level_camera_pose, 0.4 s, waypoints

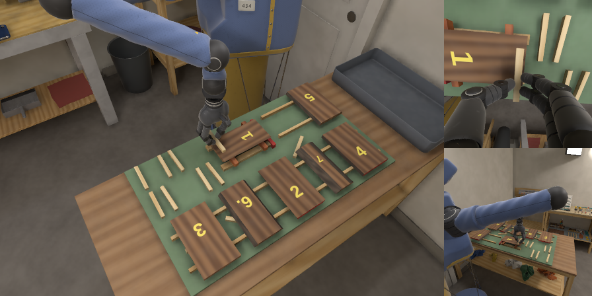R -21 930 751, -1 100 -1, -83 -1 -55, 8, tips 0 -17 175, 15 14 177, -15 13 177. Base. Camera 1032, 1 80 60, 100 -1 0
R495732438499600499417499445008t500500500i500500500m500500500 B500500500

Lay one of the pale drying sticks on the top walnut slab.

R503735437500600500416499446000t500523489i500482492m500482492
